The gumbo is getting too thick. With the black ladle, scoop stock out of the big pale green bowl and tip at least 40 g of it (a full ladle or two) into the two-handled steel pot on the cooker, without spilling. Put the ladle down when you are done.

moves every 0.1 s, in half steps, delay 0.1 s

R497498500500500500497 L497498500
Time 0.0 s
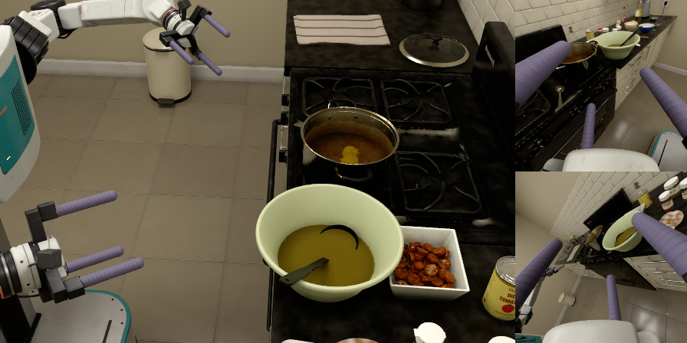C540 R448669411587507550550494414116e312720384 L473687583562516423424487436116e345701668

R504502501497500500500
R516510504493498499492
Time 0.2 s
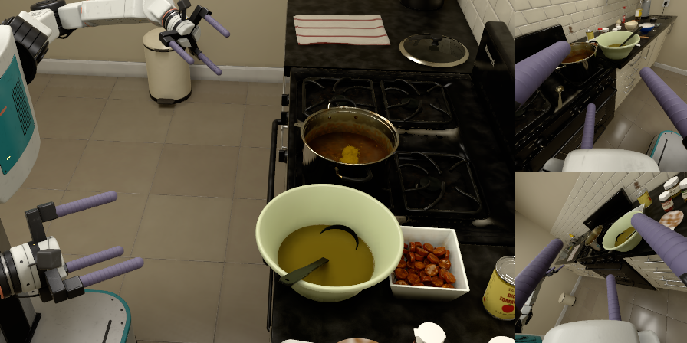C540 R448669411587507549550494414113e312720384 L473687583562516423424487436116e345701668

R534522507484494499500
R553532507477492501490
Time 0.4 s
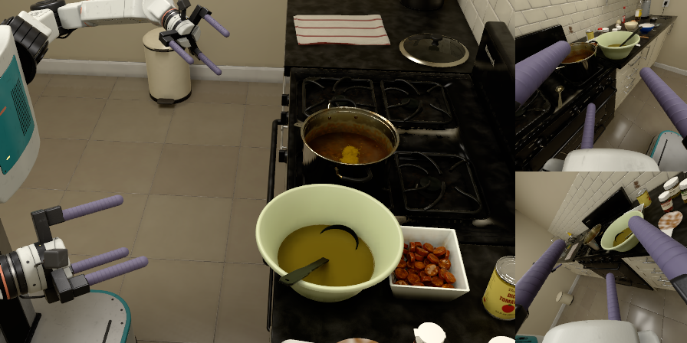C540 R451671412586509550551491415106e313719383 L473687583562516423424487436116e345701668

R570542509472490501500
R580548510466488502491
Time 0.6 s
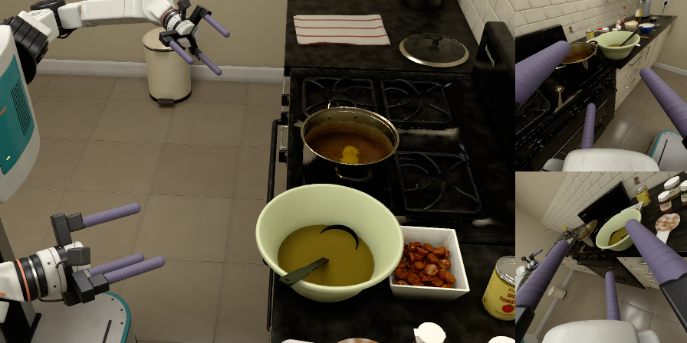C540 R458675413584514552554483418096e317715380 L473687583562516423424487436116e345701668

R581550512463488502500
R578550512465488500500
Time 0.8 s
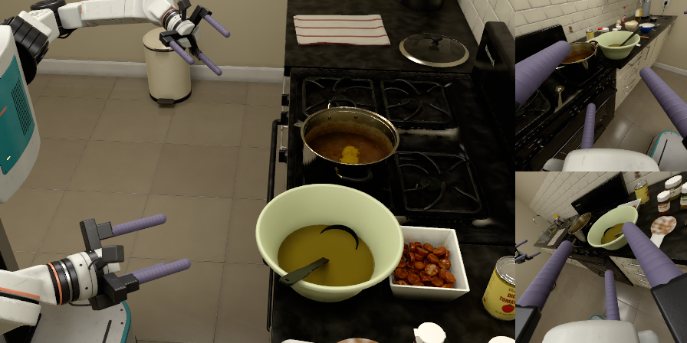C540 R467681414581522554559472424087e324708374 L473687583562516423424487436116e345701668

R577548511466490499490
R571544508467490500500
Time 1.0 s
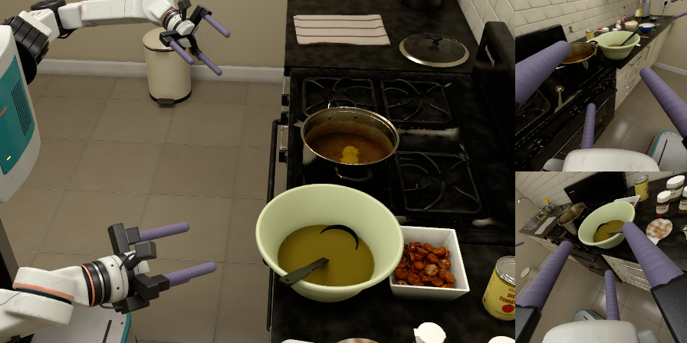C540 R476687415578529555562463431081e331699370 L473687583562516423424487436116e345701668

R566540508469490501492
R563538508472492501500
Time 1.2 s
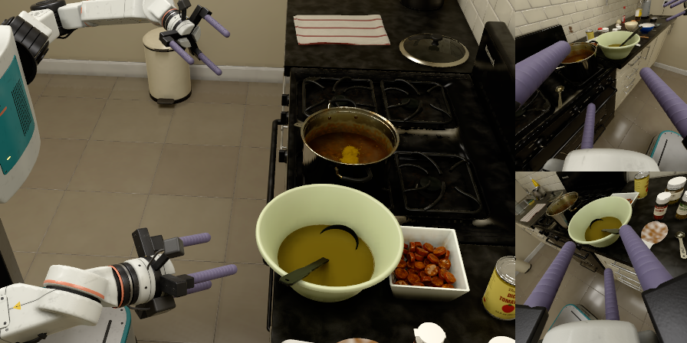C540 R484692416576536554565455439072e339689367 L473687583562516423424487436116e345701668

R563538508473492500500
R560540508474492498495
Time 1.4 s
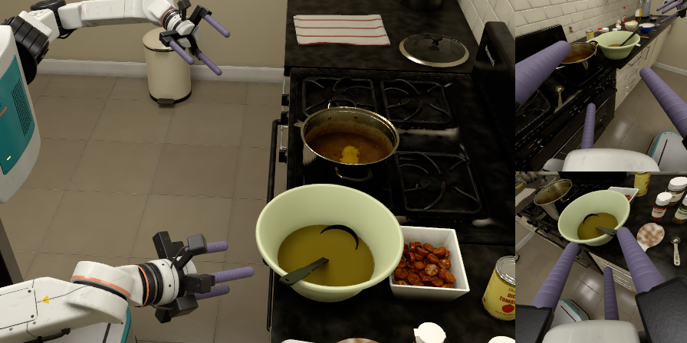C540 R492696417574542553568450446069e346678366 L473687583562516423424487436116e345701668

R556542510479494500500
R545536513483496501500
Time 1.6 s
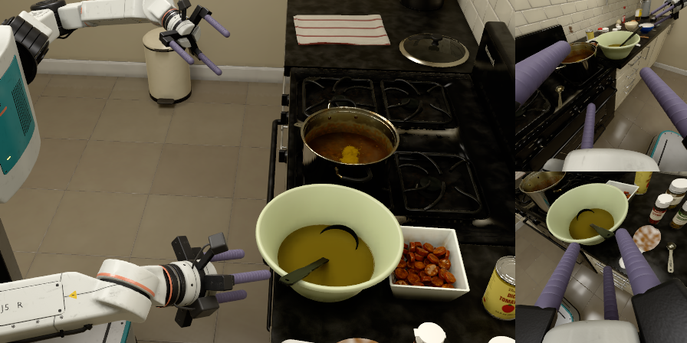C540 R498701418572547551569445454064e354667366 L473687583562516423424487436116e345701668

R527524511490498499500
R510512507
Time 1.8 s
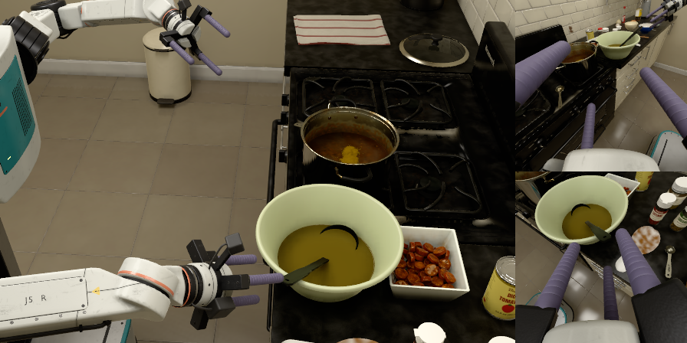C540 R503705419571550550570442458064e361661368 L473687583562516423424487436116e345701668

hold
R497498500
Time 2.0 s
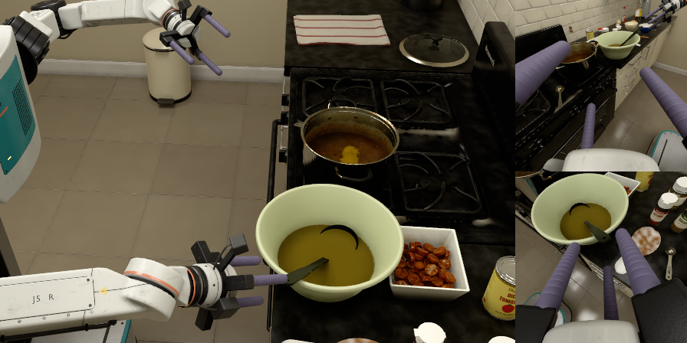C540 R504706420571550549570442458064e363660369 L473687583562516423424487436116e345701668

hold
hold
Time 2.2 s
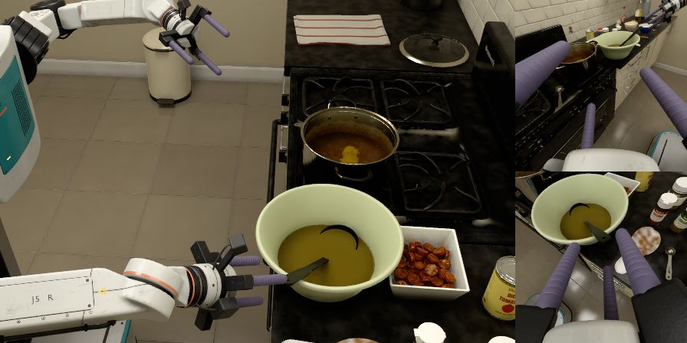C540 R504706420571550549570442458064e363660369 L473687583562516423424487436116e345701668

hold
hold
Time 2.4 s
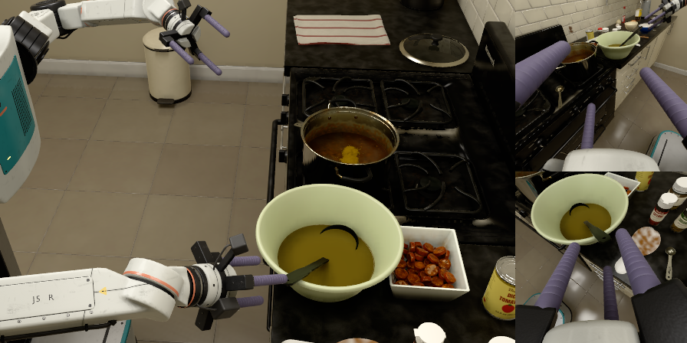C540 R504706420571550549570442458064e363660369 L473687583562516423424487436116e345701668

R496496499
hold
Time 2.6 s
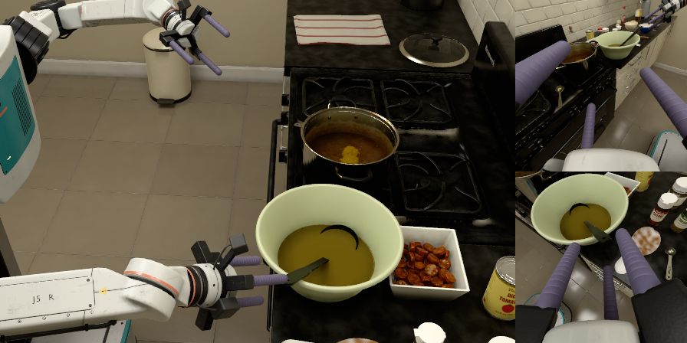C540 R504706420571550549570442458064e363660369 L473687583562516423424487436116e345701668

hold
hold
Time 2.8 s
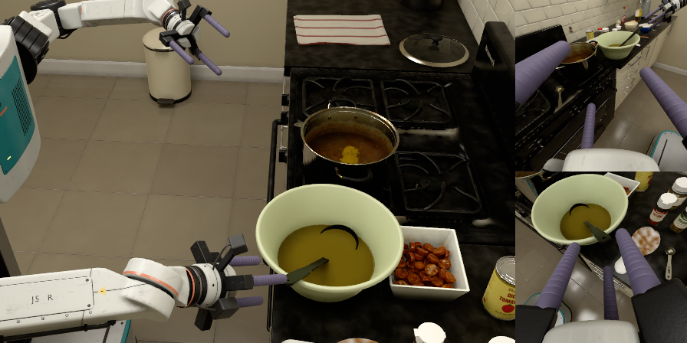C540 R504706419571550549570442458064e363660369 L473687583562516423424487436116e345701668

R506504508500500500494
R518512516500500500482
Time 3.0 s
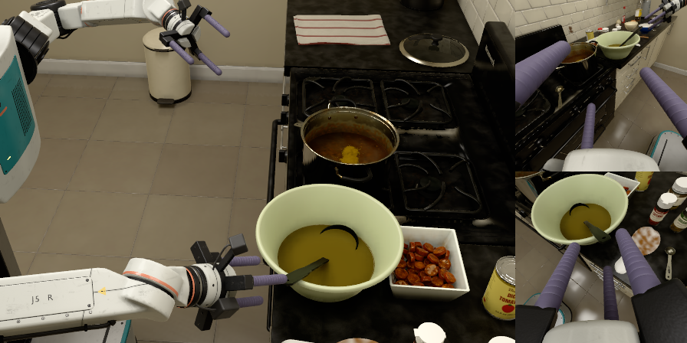C540 R504706420571550549570442458064e363660369 L473687583562516423424487436116e345701668

R534524525
R543530531500500500483
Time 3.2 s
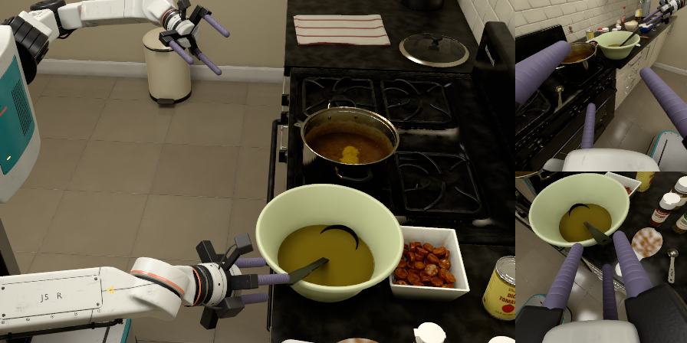C540 R507708422571550549570442458046e366659369 L473687583562516423424487436116e345701668

R541530529
R532522524499500499497
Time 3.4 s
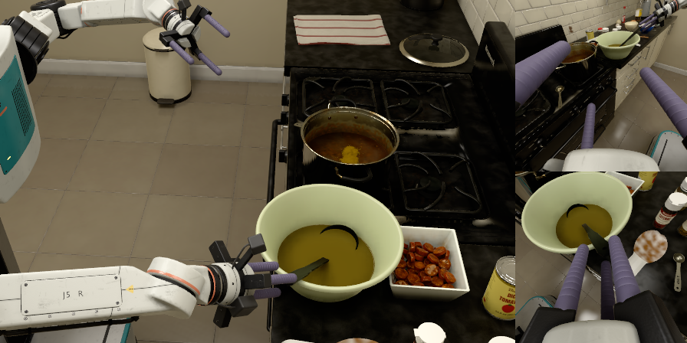C540 R512712425571550549570442458038e372657371 L473687583562516423424487436116e345701668

R521514516
R510506509
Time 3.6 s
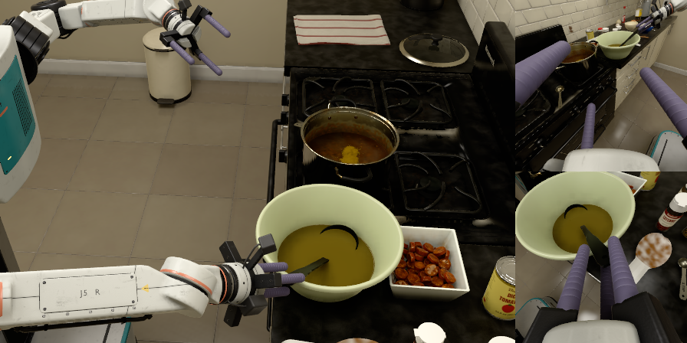C540 R516714428571551549570442459034e377657373 L473687583562516423424487436116e345701668

R504502504
hold
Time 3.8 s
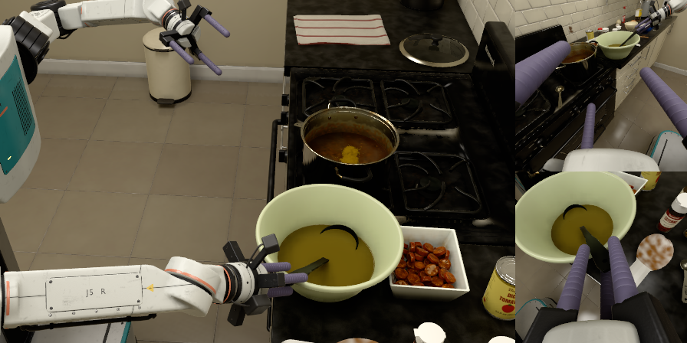C540 R517715428571550549570442458034e379657374 L473687583562516423424487436116e345701668

R497498500
R497498500500500500465
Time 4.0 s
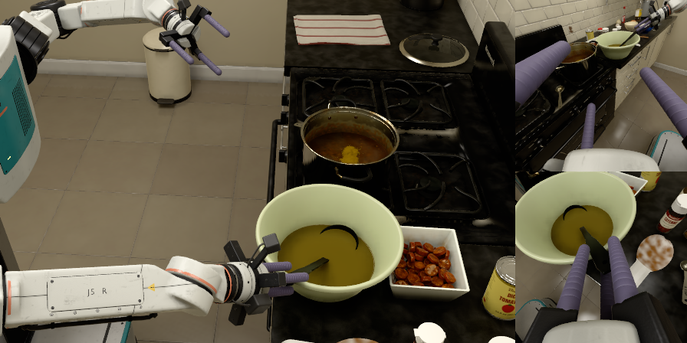C540 R517715429571550549570442458034e380657374 L473687583562516423424487436116e345701668

hold
hold
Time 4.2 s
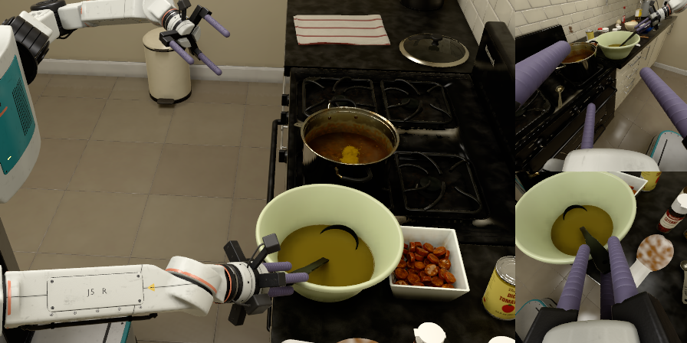C540 R517715429571550549570442458027e380657374 L473687583562516423424487436116e345701668

hold
hold
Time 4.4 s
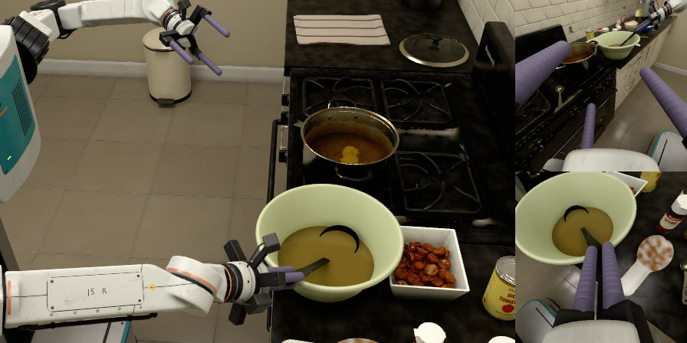C540 R517715429571550549570442458011e380657374 L473687583562516423424487436116e345701668

hold
hold
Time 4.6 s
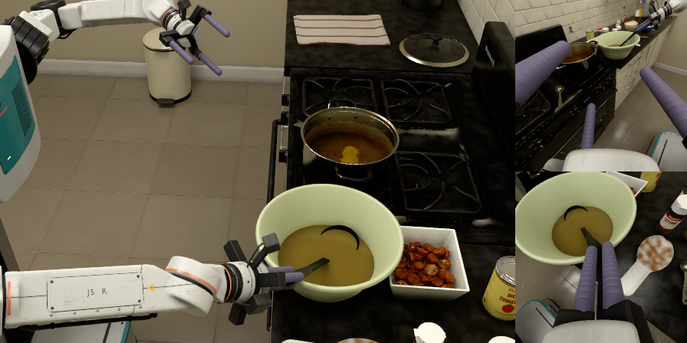C540 R517715429571550549570442458011e380658374 L473687583562516423424487436116e345701668

hold
R494496497499500501500
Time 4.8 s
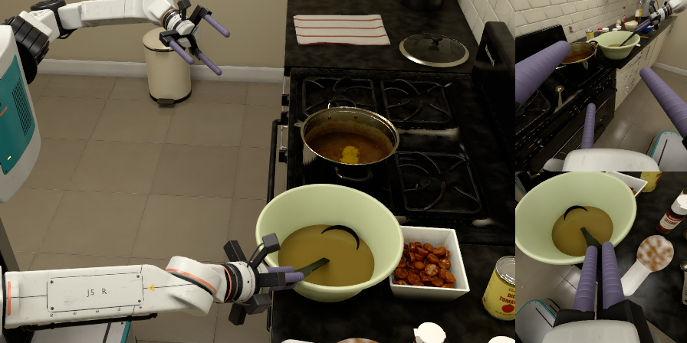C540 R517715429571550549570442458011e380658374 L473687583562516423424487436116e345701668

R494492495497500503500
R494484492494500503500
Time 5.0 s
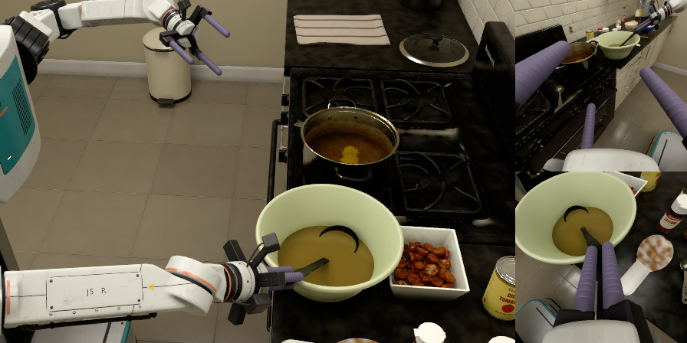C540 R517715428571550549570442458011e379657374 L473687583562516423424487436116e345701668

R492476490492500503500
R491470489490500505500
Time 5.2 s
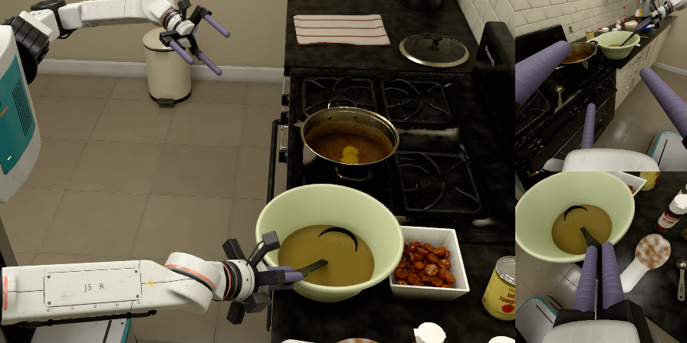C540 R516713427570553548571442460011e379656374 L473687583561516423424487437116e345701668

R491466489493500505500
R491464492497502503500
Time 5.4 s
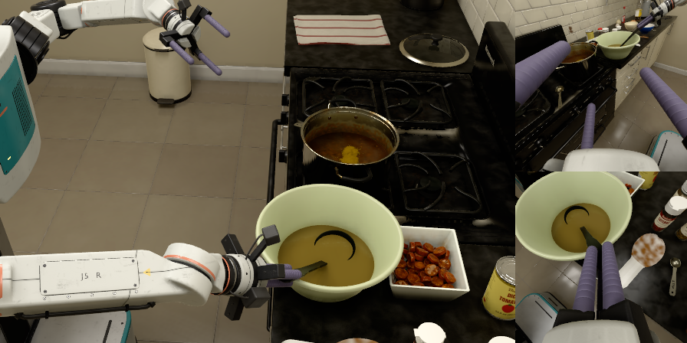C540 R516710426569556546572442462011e378652375 L473687583562516423424487437116e345701668

R491466495499502501500
R491466495500502500500
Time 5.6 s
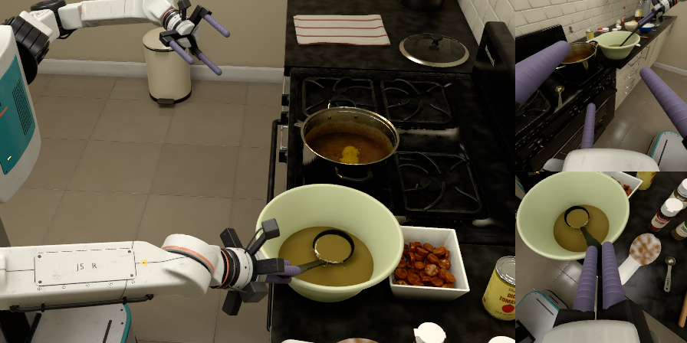C540 R515707425569557545573443462011e377650375 L473687583562516423424487437116e345701668

R493466496503502497500
R491466498
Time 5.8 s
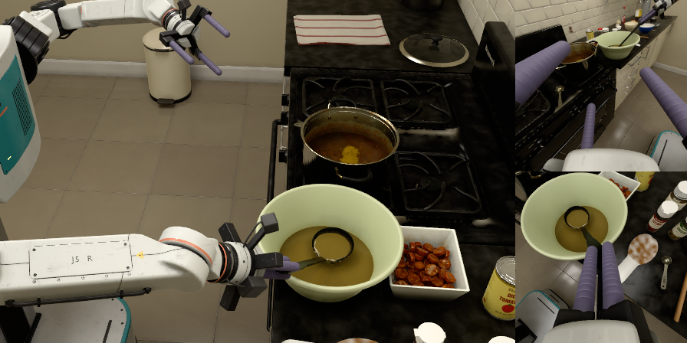C540 R514703425569558544573443462011e376648375 L473687583562516423424487437116e345701668

R492464500503502497500
R492464503504504498500
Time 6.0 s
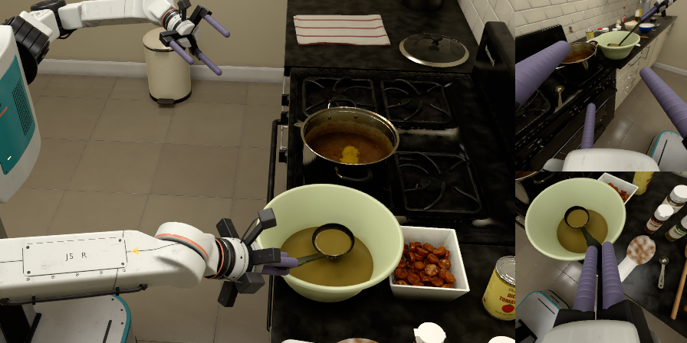C540 R514700424569557544572442461011e375647375 L473687583562516423424487437116e345701668

R490464508
R492464509501502499500
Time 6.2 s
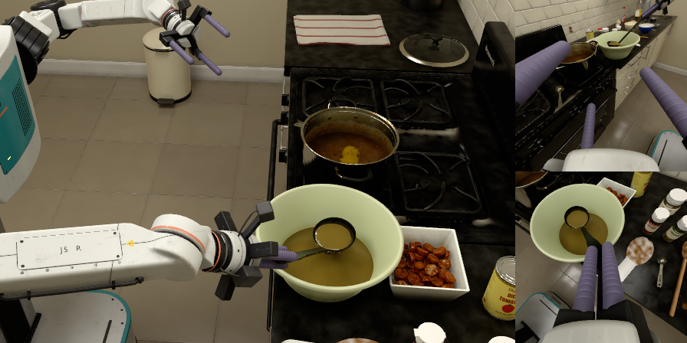C540 R513696425570556544571442460011e373646375 L473687583562516423424487437116e345701668

R493462510501504499500e496472510
R492460512500504500500e495468512
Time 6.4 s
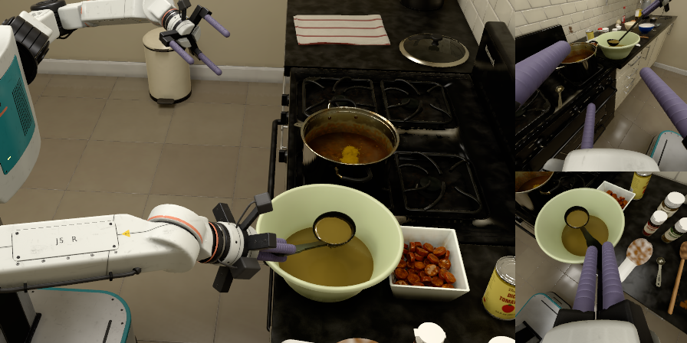C540 R512692426571556543571442459011e372644375 L473687583562516423424487437116e345701668

R492456512499504501500
R495452512496502502500
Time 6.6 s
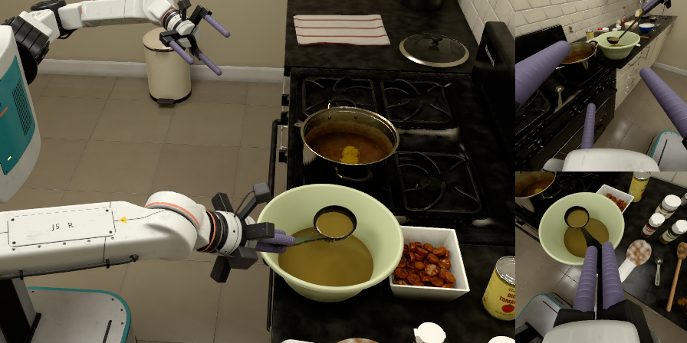C540 R512688427571557541570442458011e371641376 L473687583562516423424487437116e345701668

R495448512494502503500
R496444513494504503500
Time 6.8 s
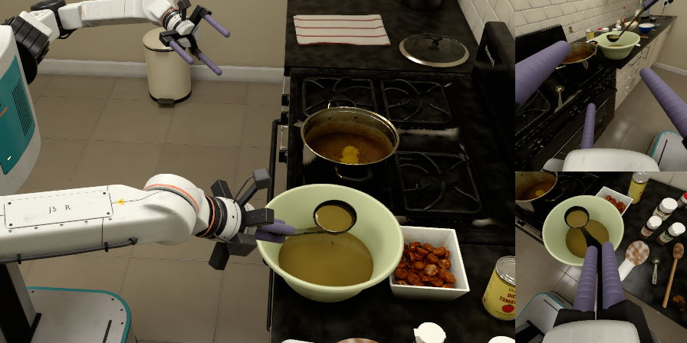C540 R511683428570559540571442459011e371637378 L473687583562516423424487436116e345701668

R496444513494504503500
R496444513493502505500
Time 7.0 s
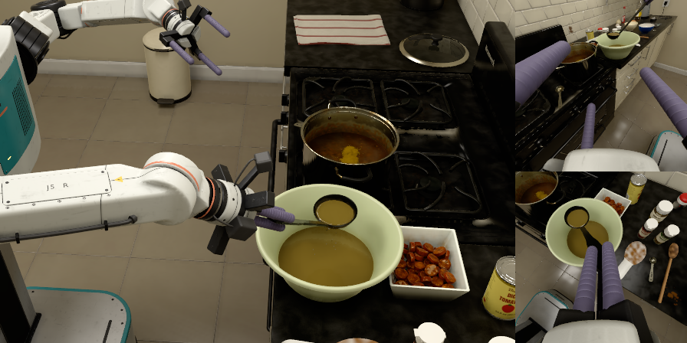C540 R511677430570561537571443460011e371632381 L473687583562516423424487436116e345701668

R498444511493502505500e510454534
R498448511494504503500e509456532
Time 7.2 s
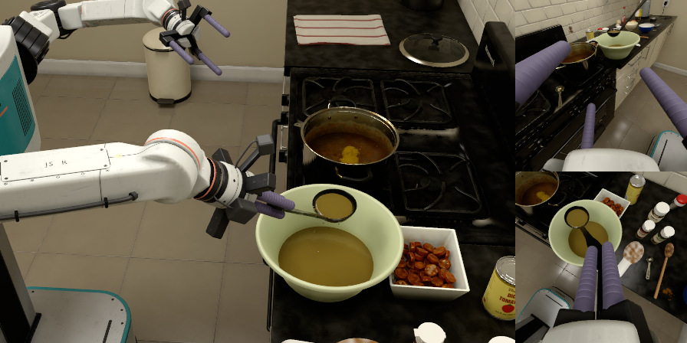C540 R511671431569564534573443461011e372628383 L473687583562516423424487436116e345701668

R498456511496504502500
R498466509497502503500
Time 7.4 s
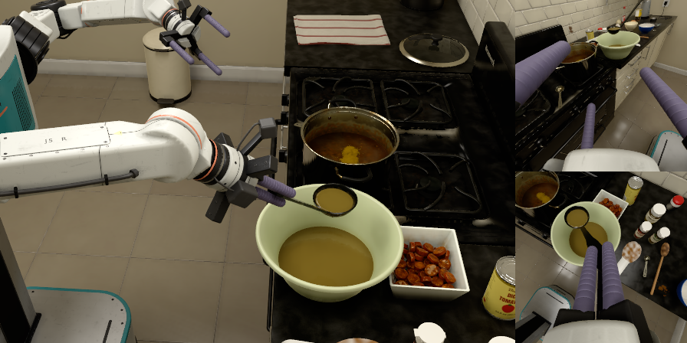C540 R511666432568566532573444461011e372622387 L473687583562516423424487436116e345701668

R497478503499500501500
R499490499
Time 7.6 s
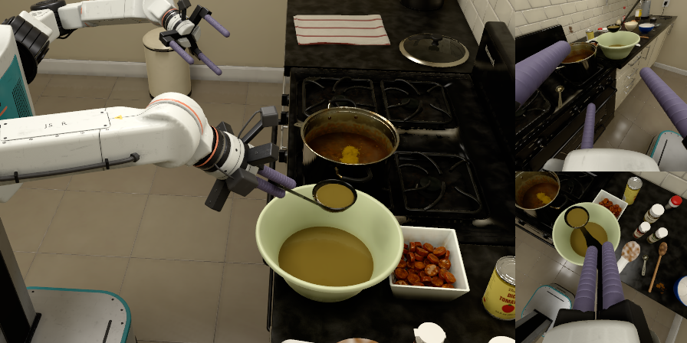C540 R511663433567568530574444462011e373620389 L473687583562516423424487436116e345701668

hold
R497496500
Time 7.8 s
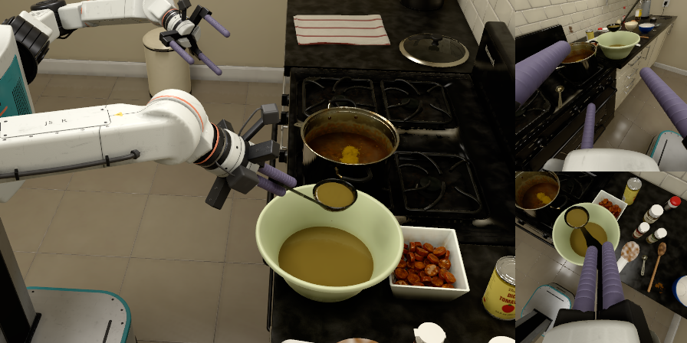C540 R511662433567568530574444462011e373619390 L473687583562516423424487436116e345701668

hold
hold
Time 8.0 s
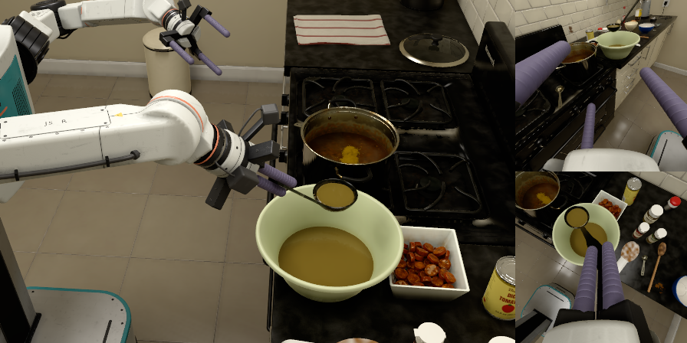C540 R511662433567568530574444462011e373619390 L473687583562516423424487436116e345701668

hold
hold
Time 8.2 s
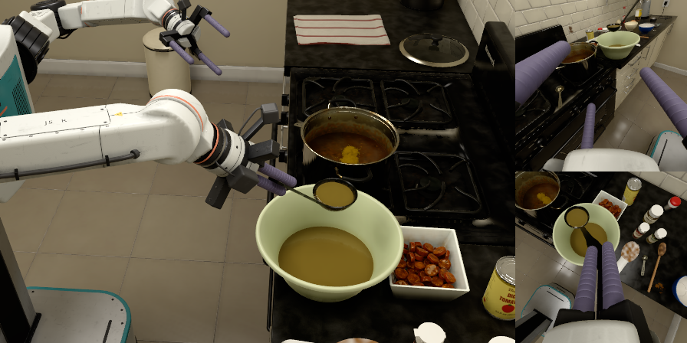C540 R511662433567568530574444462011e373619390 L473687583562516423424487436116e345701668

hold
hold
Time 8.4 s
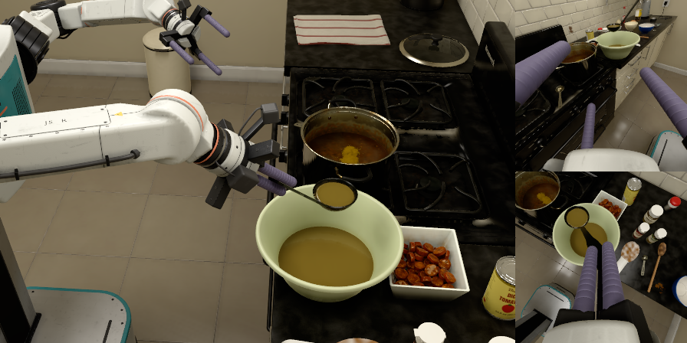C540 R511662433567568530574444462011e373619390 L473687583562516423424487436116e345701668

hold
hold
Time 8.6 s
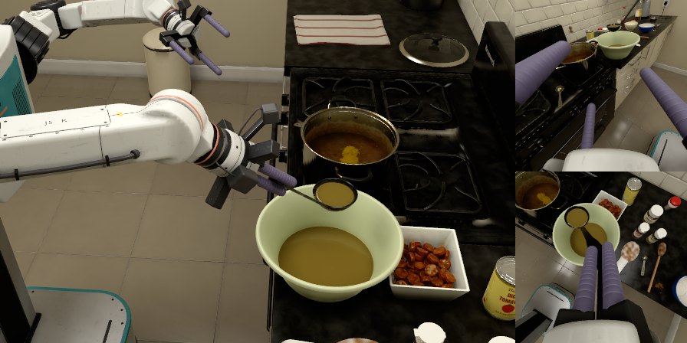C540 R511662433567568530574444462011e373619390 L473687583562516423424487436116e345701668

hold
R499498504
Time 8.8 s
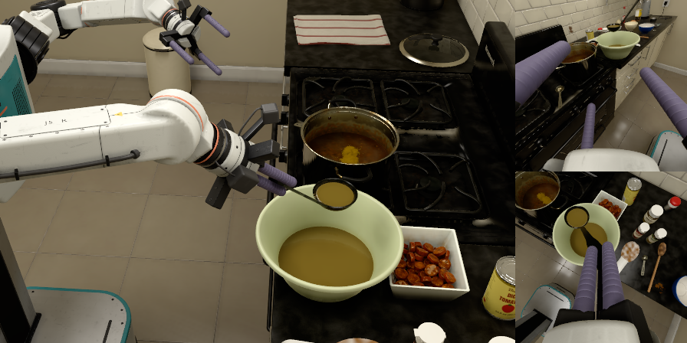C540 R511662433567568530574444462011e373619390 L473687583562516423424487436116e345701668

R501498514
R504498525501502499500
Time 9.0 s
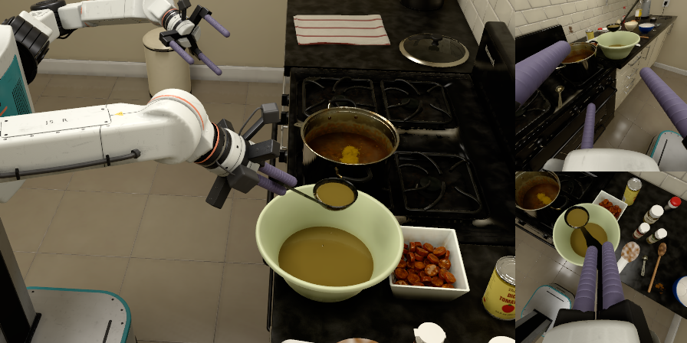C540 R512662434567568530574444462011e373619390 L473687583562516423424487436116e345701668

R507496536
R510496552
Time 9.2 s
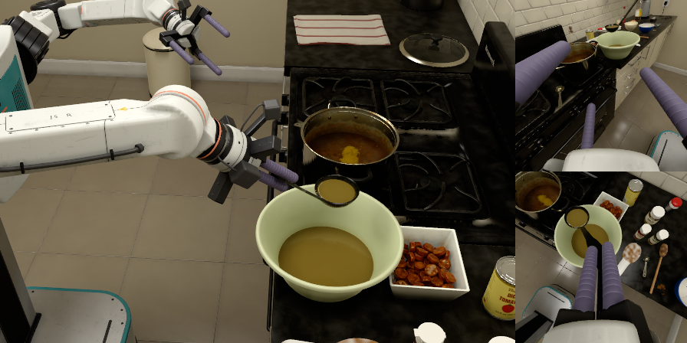C540 R513663437568567530573444461011e374618391 L473687583562516423424487436116e345701668

R511498562500502500500
R515498567e531470547
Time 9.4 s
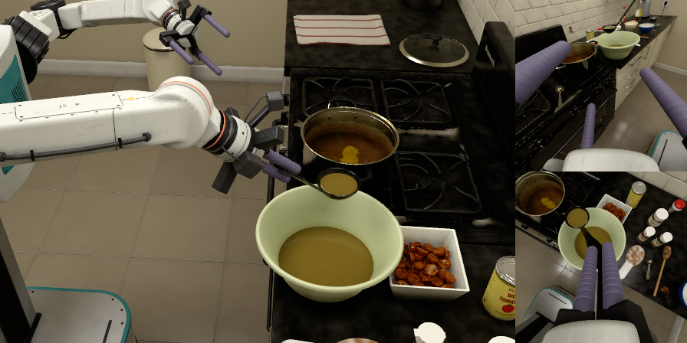C540 R514663444568568530573444461011e376616394 L473687583562516423424487436116e345701668

R515496573501502499500
R515496573
